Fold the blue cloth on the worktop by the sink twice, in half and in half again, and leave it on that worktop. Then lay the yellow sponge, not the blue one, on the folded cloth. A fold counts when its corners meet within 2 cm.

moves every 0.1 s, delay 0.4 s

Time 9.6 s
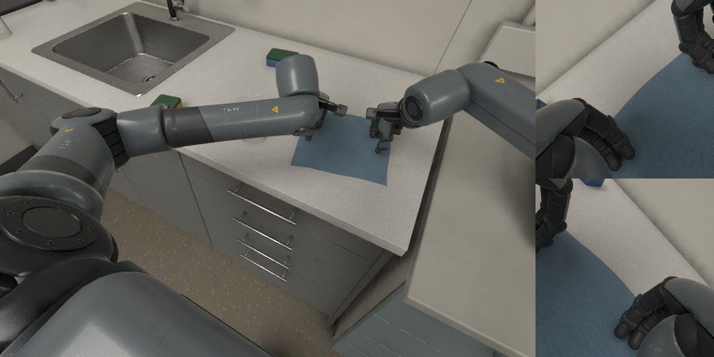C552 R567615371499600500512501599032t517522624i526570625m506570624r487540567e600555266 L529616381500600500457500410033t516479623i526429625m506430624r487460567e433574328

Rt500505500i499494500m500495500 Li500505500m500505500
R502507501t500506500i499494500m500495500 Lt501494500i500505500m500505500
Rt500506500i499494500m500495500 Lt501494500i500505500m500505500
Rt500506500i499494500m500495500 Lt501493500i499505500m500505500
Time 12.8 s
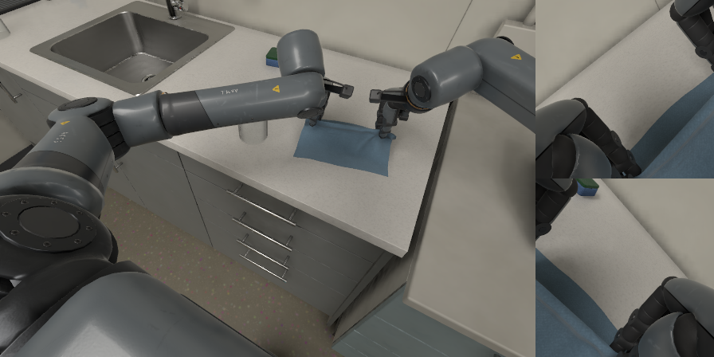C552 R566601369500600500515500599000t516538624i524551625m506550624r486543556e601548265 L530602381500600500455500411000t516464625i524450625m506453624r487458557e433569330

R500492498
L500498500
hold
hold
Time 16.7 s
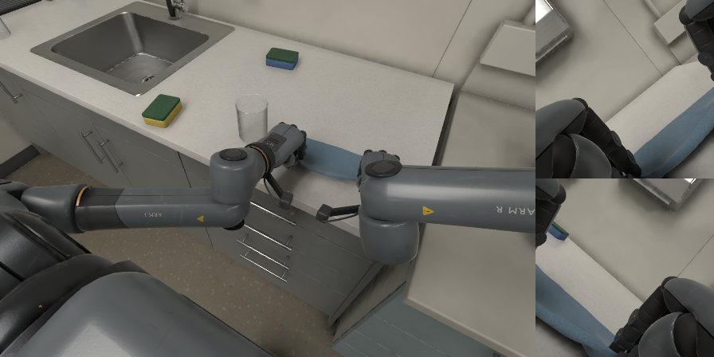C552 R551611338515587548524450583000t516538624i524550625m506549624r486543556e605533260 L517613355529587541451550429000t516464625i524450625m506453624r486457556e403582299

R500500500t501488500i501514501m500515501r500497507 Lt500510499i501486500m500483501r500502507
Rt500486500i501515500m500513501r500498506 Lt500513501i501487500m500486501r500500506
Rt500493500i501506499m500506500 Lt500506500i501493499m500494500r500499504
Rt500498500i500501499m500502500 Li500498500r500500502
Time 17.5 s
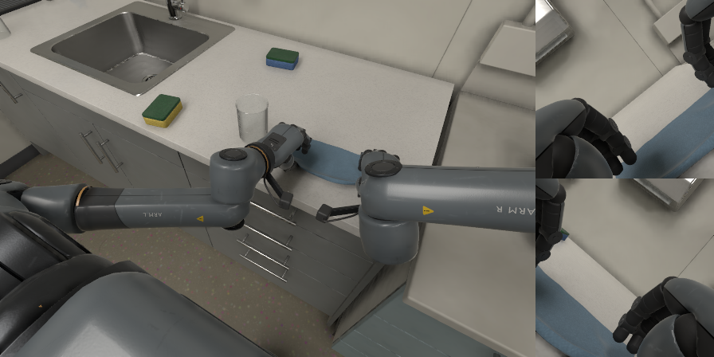C552 R551611338515587548524450583022t517527623i525566625m506566624r487540567e605533260 L517613355529587541451550429022t517472623i525434625m506434625r487460567e403582299

hold
R496491492 L497490492t500503500i500497500m500497500e495491500
R494481483 L493481486e490483499
R498477477498501501500 L492478491500502502500
R505479475496502502500 L494479499498506504500
R511484479494502502500 L498485505496510506500
R515488482492502503500 L500491509495513508500
R517489481491503504500 L501491513495514509500
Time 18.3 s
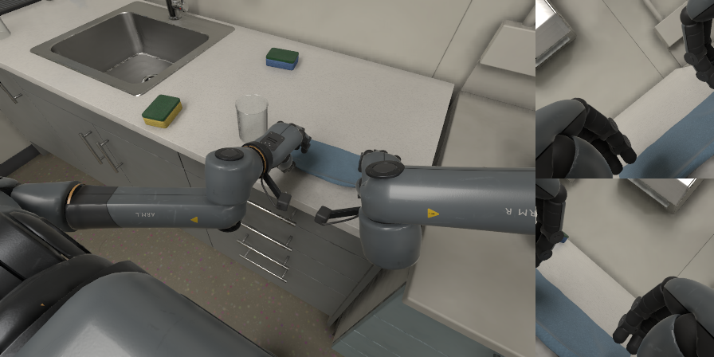C552 R550606333515587547525450583022t517528623i525566625m506566624r487540567e607528257 L515608351529587541450550429027t517475623i525431625m506432625r487460567e400576300

R518488478491503504500 L501490515494514509500
R519486477491503504500 L500488515494514509500
R520486476490503504500 L499488516495514509500
R520486477490503503500 L499488518495513509500
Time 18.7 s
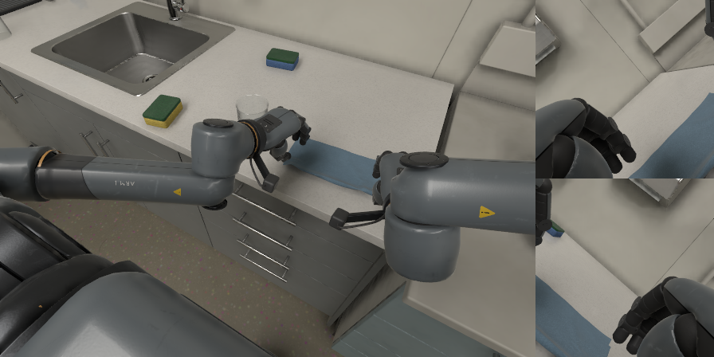C552 R555600324512592538529460587022t517528623i525566625m506566624r487540567e612521246 L514602354525592531435540436028t517475623i526431625m506431625r487460567e398557306

R520487477491503503500 L499488518494513509500
R520488477491503504500 L500489517494513509500
R520487477491503504500 L501489516494514509500
R520487477491503504500 L501489515494514509500
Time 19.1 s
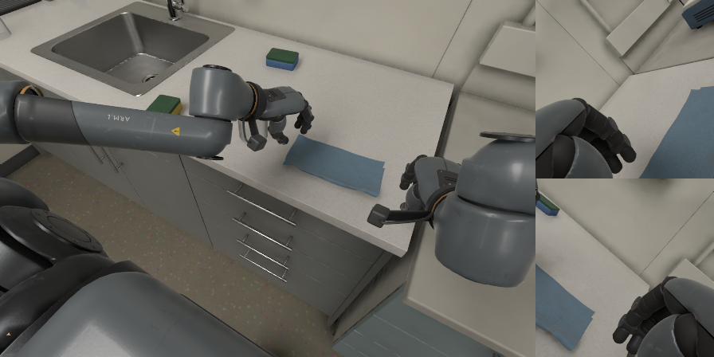C552 R563594313508597524536475590022t517528623i525566625m506566624r487540567e617515230 L514597361518597519417525449028t517475623i526431625m506431625r487460567e402541311

R519488478491503503500 L501490514494514508500
R515490482492502503500 L501491512495512507500
R512492486494501502500 L500493509497509506500
R507496492496501501500 L500496505498505503500
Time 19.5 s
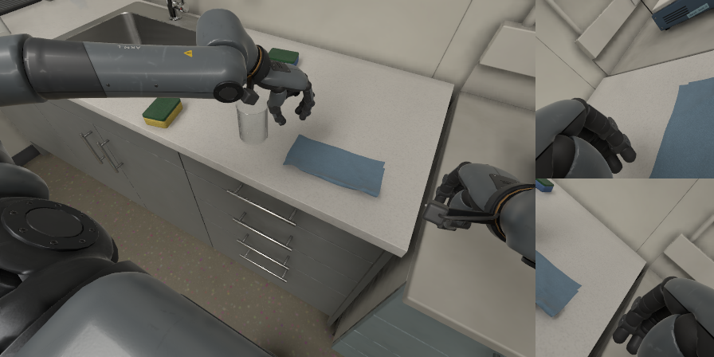C552 R572588302504599511541489591022t517528623i525566625m506566624r487540567e619514211 L514592368507599507406509466028t517475623i526431625m506431625r487460567e408541318

hold
hold
hold
R499501502t500497500i500503500m500503500 L500501499500499500500
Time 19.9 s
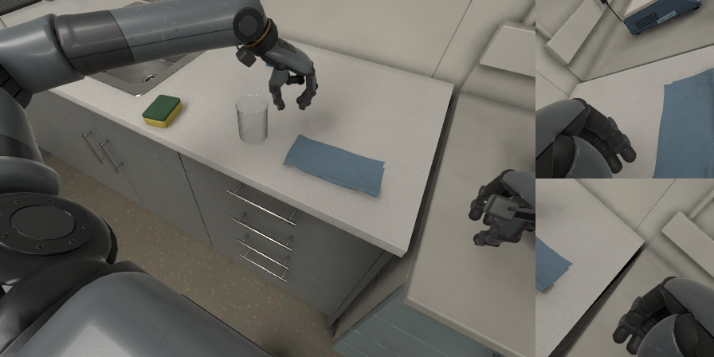C552 R578584294500600501543499590022t517528623i525566625m506566624r487540567e619515201 L514589373498600500402499482028t517475623i526431625m506431625r487460567e415544324

R496504507500499500500 L500504497500496500500
R492508513t500498500i500502500 L500508494501491500500
R488512520500498500500 L501511491500487500500
R485514525500497500500 L501513489500485500500
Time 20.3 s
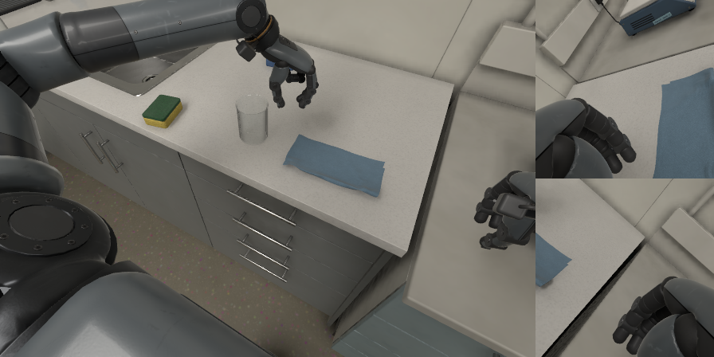C552 R578584294500600500544500590022t517528623i525566625m506566624r487540567e619514202 L514589373498600500402498482028t517475623i526431625m506431625r487460567e415544324

R484515526500497500500 L501514489500484500500
R484515526500498500500 L502513488500484499500
R485514526501498500500 L502512488500484499500
R484514525501497500500 L501513488500483500500
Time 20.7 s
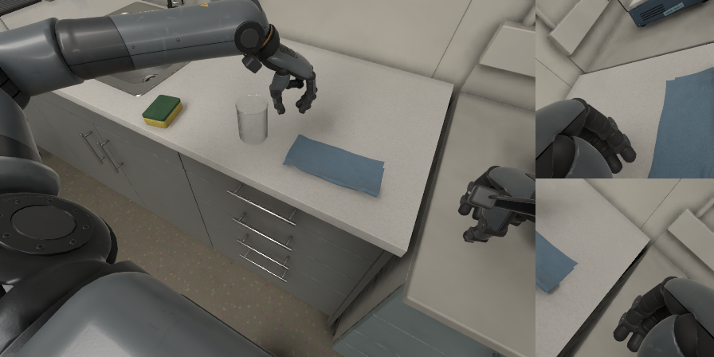C552 R574588301500600499541501591027t517525623i525569625m506569624r487540567e619514215 L514592370498600500406498467028t517475623i526431625m506431625r487460567e412543321

R484514525500497500500 L501513488500483500500
R485515526500497500500 L502513488500484499500
R485515525501497500500 L501512490500484499500
R485515524501497500500 L501512491500484500500
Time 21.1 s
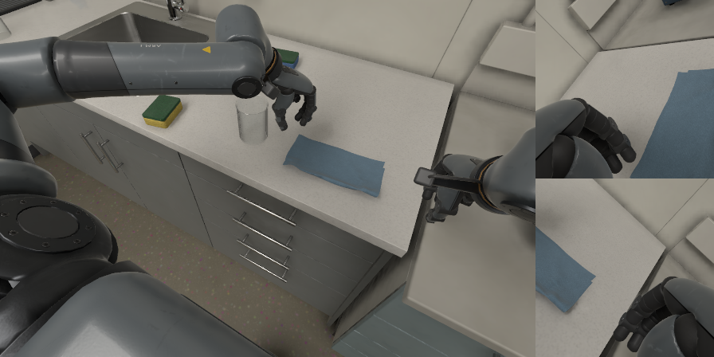C552 R567595313500600499538501593027t517525623i525569625m506569624r487540567e617517232 L515598365499600500417499445028t517475623i526431625m506431625r487460567e410545320

R487514520500498500500 L501512491500485500500
R490513517500498500500 L502514490500487500500
R490517517 L501518490500492500500
R489521518 L501520490
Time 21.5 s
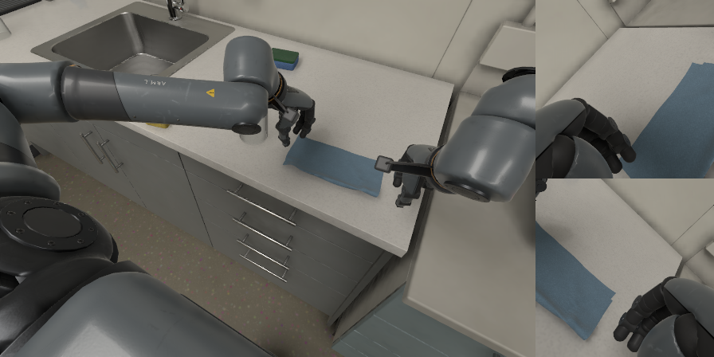C552 R560602324500600499534501594027t517525623i525569625m506569624r487540567e613521246 L515604360499600499433499426028t517475623i526431625m506431625r487460567e411550320

R491519515 L501519493
R494515510 L500516496
R497509505 L501510498
R499505501 L501506498
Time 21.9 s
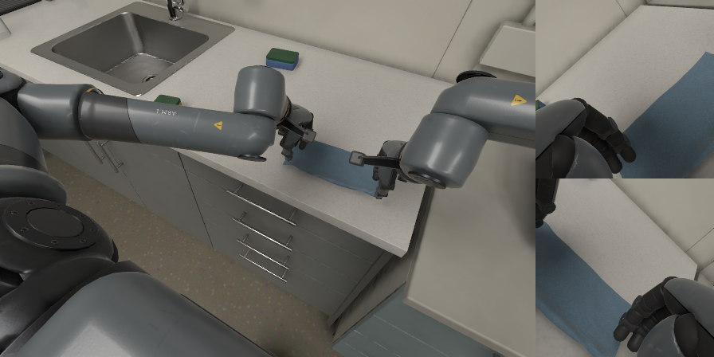C552 R555609332500600498531502595027t517525623i525569625m506569624r487540567e608526255 L516611356499600499446499416028t517475623i526431625m506431625r487460567e412556321

R500505499 L500506498
R500505500
R500506500 L499505500
hold
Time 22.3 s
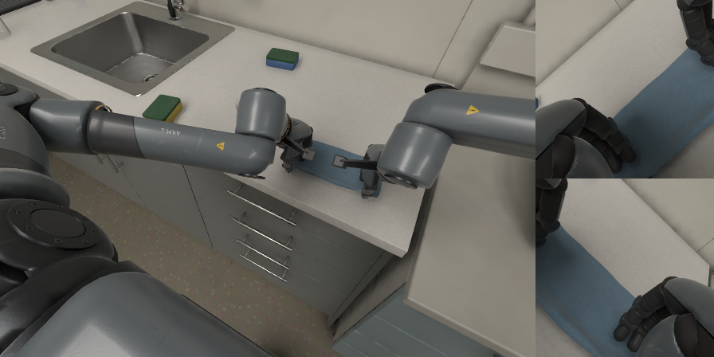C552 R552615336500600499531501595027t517525623i525569625m506569624r487540567e606529259 L516616354500600500446500416027t517475623i525432625m506431624r487460567e413559321

Lt500500501
Rm500500501
Ri500501501
Li500501500
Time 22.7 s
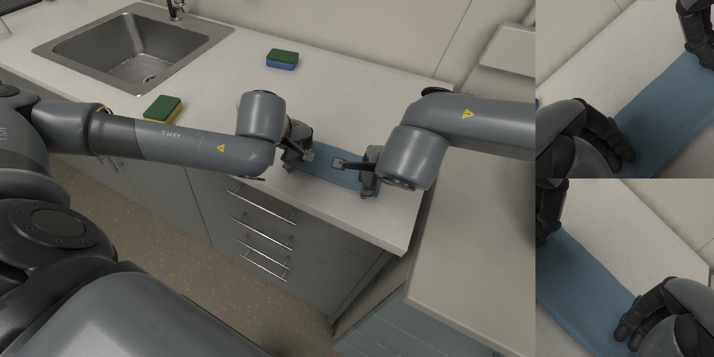C552 R552615337500600500531500595027t516525623i525568624m506568624r487540567e606530259 L516616354500600500446500416027t517475624i526431625m506431624r487460567e413559321

Rt501503500i500499500m500498500 L499506501t500497500i500504500m500503500
R501506499t500505500i500495500m500495500 Lt500495500i499506500m500505500
R501505499 Lt500494500m500505500
Rt500505500m500495500 L499505502t500494500i499506500m500505500
R501506500t500504500i500495500m500495500 Lt500493499i499506500m500505500
Rt500504500i500495500m500495500 L499505502t500492499i499506500m500505500
Rt500505500i500495500m500495500 L499505501499500501500t500492499i499506500m500505500
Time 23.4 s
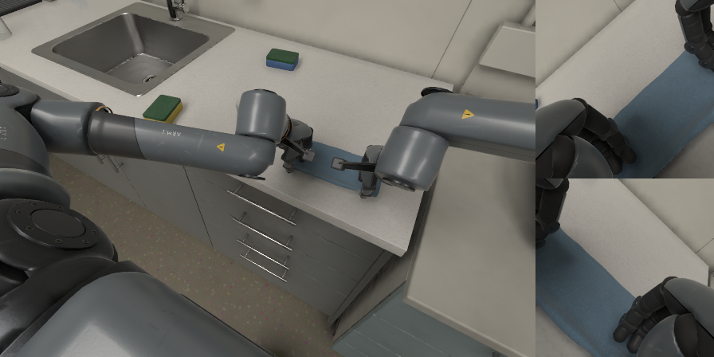C552 R552615337500600500531500595022t517527624i525565625m506565624r487540567e606530259 L516616354500600500445500416022t516473624i525435625m506435624r487460567e413559321

R501505500t501506500i500495500m500495500 L499505501t500494500i499506500m500505500
Rt501507500i500495500m500495500 L499506501t500495500i499507500m500505500
Rt501508499i500495500m500495500 Lt500495500i499507499m500505500
Rt501509499i499495500m500495500 Lt500495500i499507499m500505500
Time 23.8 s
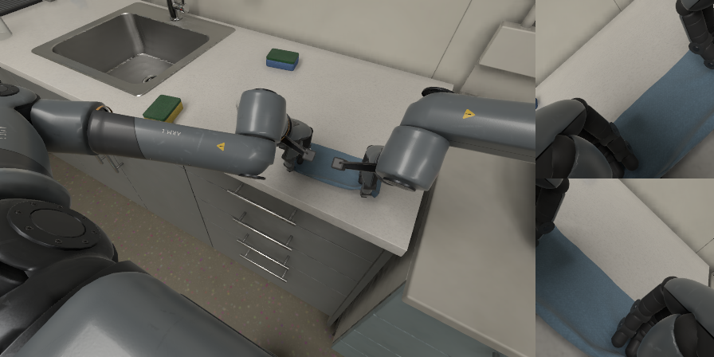C552 R552615337500600500531500595013t516530624i525560625m506559624r487540567e606530259 L516616354500600500445500416009t516467624i524442625m506441625r487460567e413559321

Rt501509499i499495500m500495500 L499506501t500494500m500505500
Rt500508499i500494499m500495500 L499506501499500500500i500503499m500505500
R501505500t500509499 Lt502487495i499509497m500506497r500500499
R501505500499500500500t501510497m500496498 Lt503475490i499513495m500511494r500500497
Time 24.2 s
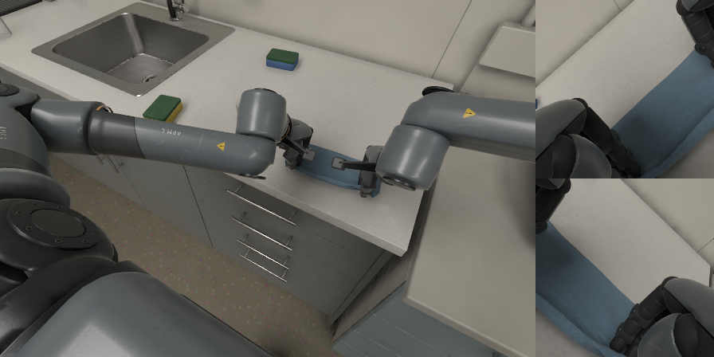C552 R552615336499600499531501595004t516533624i524554625m506553625r487540567e606530259 L516616354499600500445499416000t516462624i524448625m506447625r487460567e413559321

Rt502521493i499489496m500491495r500500498 Lt505467485i499517492m500515491
Rt504531487i499484493m500486492r500500497 Lm500514492r500500497
Rt504533485i499483492m500485491r500500497 L499506502i499516493r500500497
R501506500r500500497 L499505502r500500497
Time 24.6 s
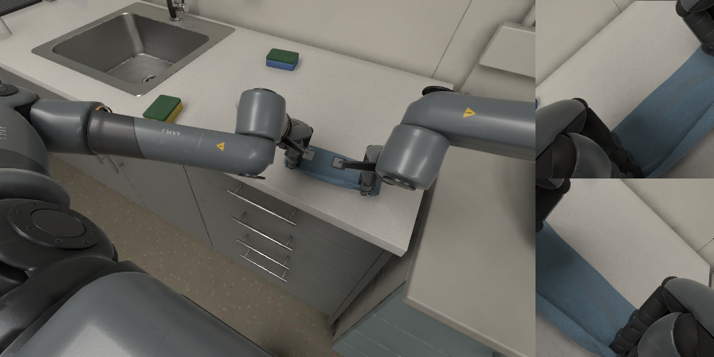C552 R552615337500600499531501595000t516536625i524551625m506550626r487540567e606530259 L516616354500600500445500416000t516462625i524450625m506450625r487460566e413559321

Rr500500497 Lr500500497
Rt504532486i499483493m500486492r500500497 Lr500500497
Rr500500497
Rr500500497 Lr500499498
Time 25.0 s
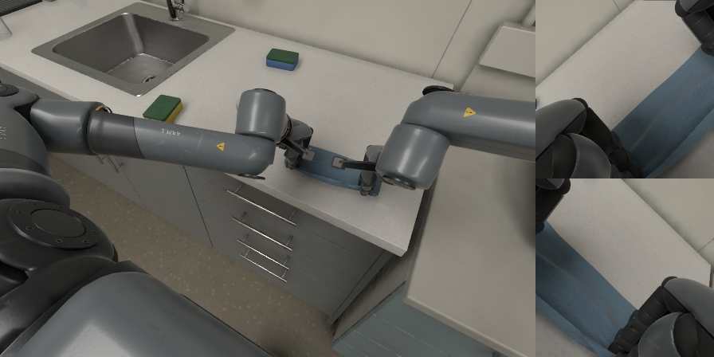C552 R552615336499600499531501595000t516537625i524551625m506549625r487540564e606530259 L516616354500600499445499416000t516461625i524451624m506450625r487460562e413559321

Rr500501497 Lr500499498
hold
R501504500r500501499 Lr500499499
R502499502502500499500r500501499 L500500504502500499500
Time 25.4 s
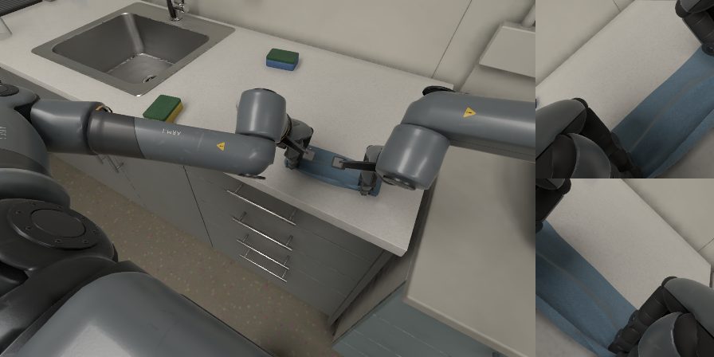C552 R552615336499600499531501595000t516537625i524550625m506549625r487540560e606530259 L516616354500600499445499416000t515461625i524451624m506450625r487460559e413559321

R503493504506500498500r500501499 L501493506504500498500r500499499
R504485507509500497500r500501499 L502486508507500496500r500499499
R504479509509500496500r500501499 L504480509508500495500
R505479511 L506479510
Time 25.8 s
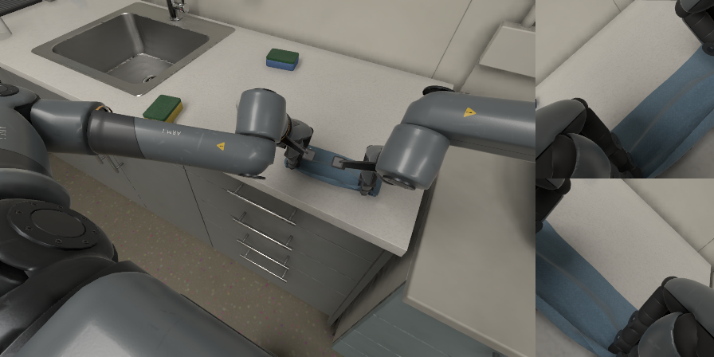C552 R552615336499600499531501595000t516537625i524550625m506549625r487541557e606529259 L516616354500600500445500416000t515461625i524452624m506450625r487458557e412559321

R507482514500500500500 L507481514500500500500t506469486
R509484518497500501500 L509484518498500502500
R509486519496500502500 L510486520496500503500
R509489518495500502500 L509489519496499503500
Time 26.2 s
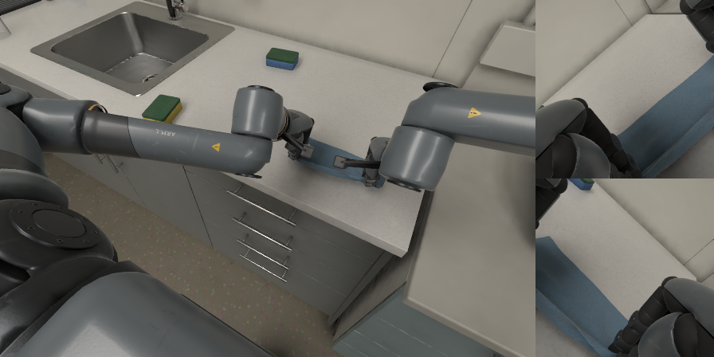C552 R554608340504599510531489594000t516537625i524550625m506549625r486542556e606526257 L518609358506599509446511417000t515460624i523454623m506450625r486457556e412557320

R508492516495500502500 L508492516496499503500
R507495513496500501500 L506495513496500502500
R505498510497500501500 L505497511497500502500
R502499506
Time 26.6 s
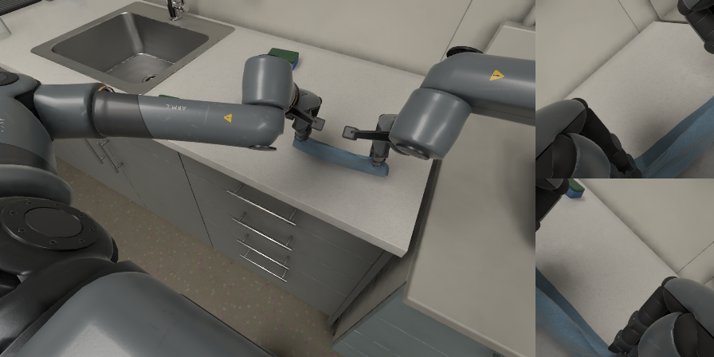C552 R557601347502600506531494595000t516537625i524550625m506549625r486543556e605525258 L522602365503600505445505416000t515460624i523454623m506450625r486457556e418556325

hold
hold
hold
L500500500
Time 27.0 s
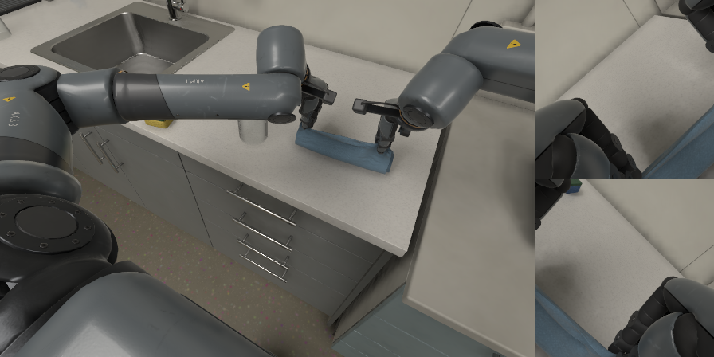C552 R560600353500600500531500595000t516537625i524550625m506549625r486543556e604526260 L524600371499600499446499416000t515460624i523454623m506450625r486457556e422557328

R501499501 L501499501
R501497501 L501496501500501499500
R501495501 L501495500
L501497499
